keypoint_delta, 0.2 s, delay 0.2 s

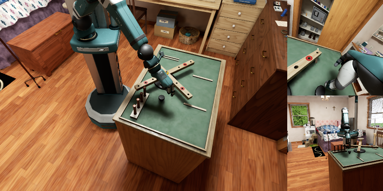R 120 643 526, 19 98 5, 57 -7 -82, 36, tips 15 12 125, 15 83 125, 6 43 74. Base. Camera 767, -1 79 61, 100 1 0

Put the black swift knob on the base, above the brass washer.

R499510507490502491488504505t500502500i500495500m500500499 B500500500
